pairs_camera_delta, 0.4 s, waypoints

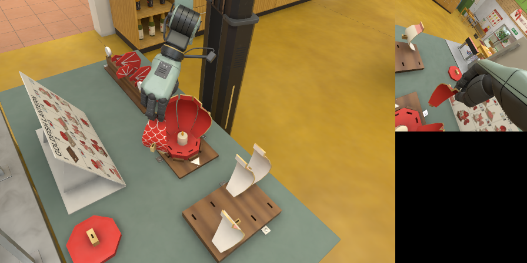R -113 -52 800, -24 65 72, -34 64 -69, 0, tips 19 45 149, 31 63 150, 8 65 150, -13 52 68. Base. Camera 1584, 6 -68 -73

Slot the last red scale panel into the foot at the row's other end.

position x=+2 y=-14 z=+35 rotation rx=-1.2 ry=+17.2 rz=+18.2 grip=+1 thumb thumb_x=+3 thumb_y=+13 thumb_z=-4 index index_x=-2 index_y=-6 index_z=-2 middle middle_x=-1 middle_y=-5 middle_z=-3 ring ring_x=+0 ring_y=+0 ring_z=+0 | base forward=+0 left=+0 turn_left=+0.0
